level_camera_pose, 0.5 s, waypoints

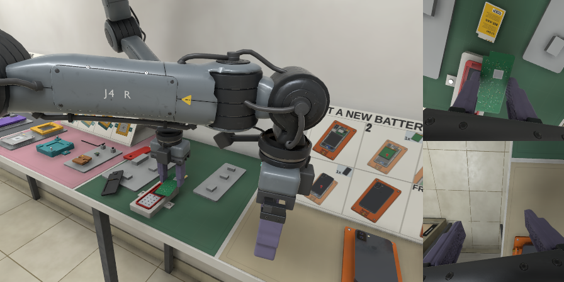R 107 290 313, -1 100 0, 26 0 97, 94. L -88 411 609, 3 100 6, 94 -1 -34, 42. Base. Camera 470, 2 43 90, 100 -6 0
R527573328499600500526500597094 L478603402503600506594499466042 B500500500

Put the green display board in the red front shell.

R527572328 L468607398508600504589495454037
